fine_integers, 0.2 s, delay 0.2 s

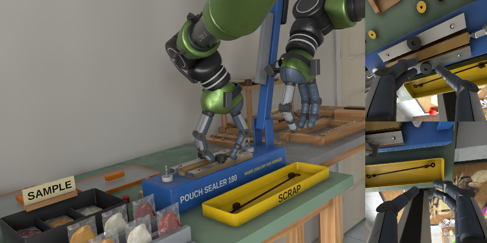R 328 -130 132, 0 0 -100, 0 -100 0, 28, tips 0 -23 145, 12 22 146, -12 22 146. L 436 4 83, 4 8 -100, -46 -88 -9, 36, tips 0 28 145, 12 -25 146, -12 -25 147. Base. Camera -113 570 292, 75 -64 -17, -66 -75 -9
32792,-13042,13233,-31392,-29,18,2822,0,-2334,14510,1151,2202,14645,-1152,2194,14630,43555,361,8335,-29646,7300,-323,3565,0,2773,14518,1152,-2492,14646,-1151,-2512,14677,0,0,0

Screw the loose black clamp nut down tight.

32813,-13054,13231,-31387,-28,29,2862,0,-2360,14517,1152,2237,14655,-1152,2228,14639,43561,354,8250,-30426,1007,-85,3675,0,2915,14560,1152,-2419,14637,-1152,-2490,14684,-27,4,1
